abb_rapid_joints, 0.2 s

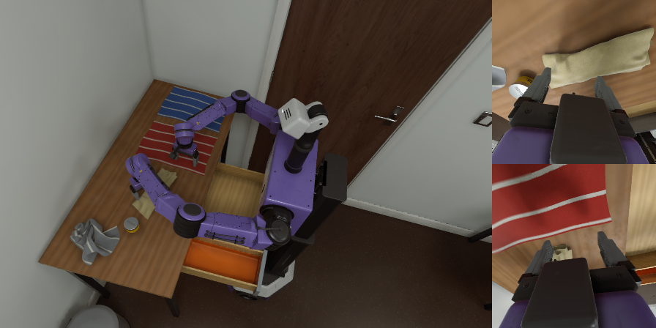R joints 81 34 99 97 44 116 -60, 505 -103 199, -1 0 -100, -99 12 1, 88. L joints 104 15 61 63 -39 -89 28, 616 100 191, 0 -1 -100, -63 -78 1, 85. Torso joints 727. Base. Camera 215 655 1365, 1 -58 -82, -97 -21 14
T_ROB_R: MoveAbsJ [80.7,34.1,99.1,97.0,44.4,116.4,-60.1], vmax, fine, tool0;
T_ROB_R: g_MoveTo 87.6;
T_ROB_L: MoveAbsJ [103.6,15.0,61.5,62.5,-39.5,-88.8,28.1], vmax, fine, tool0;
T_ROB_L: g_MoveTo 84.7;
Set_torso [726.8];
Set_base [0.0,0.0,0.0];

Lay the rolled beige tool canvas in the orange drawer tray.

T_ROB_R: MoveAbsJ [81.0,31.7,98.7,93.2,44.5,115.9,-60.7], vmax, fine, tool0;
T_ROB_R: g_MoveTo 90.6;
T_ROB_L: MoveAbsJ [103.4,16.6,62.3,63.7,-41.0,-89.2,19.4], vmax, fine, tool0;
Set_base [-0.2,0.0,0.0];
